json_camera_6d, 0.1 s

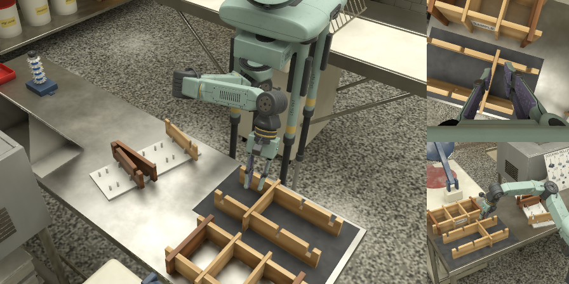R 123 120 1243, -16 93 32, -92 -26 28, 25. Base. Camera 1921, 1 -75 -66
{"arm": {"position": [0.123, 0.120, 1.243], "rotation": [-0.346, 0.252, -0.904, -0.924, -0.258, 0.282], "gripper": 0.025}, "base": [0.000, 0.000, 0.000]}

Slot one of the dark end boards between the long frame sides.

{"arm": {"position": [0.084, 0.087, 1.241], "rotation": [-0.155, 0.282, -0.947, -0.985, -0.120, 0.125], "gripper": 0.025}, "base": [0.000, 0.000, 0.000]}
